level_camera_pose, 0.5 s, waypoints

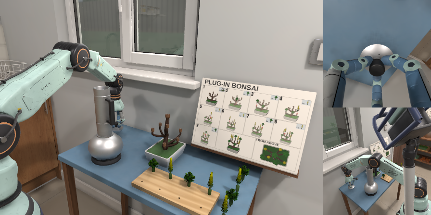R -240 493 1122, 1 100 0, -81 1 58, 19, tips 0 -18 145, 15 8 145, -16 9 145. Base. Camera 560, 1 33 95, 100 -2 0
R440623531501600500419501558019t500500500i500500500m500500500 B500500500

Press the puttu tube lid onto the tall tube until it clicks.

R440579514501600500419501558004t500518490i476487485m524486484
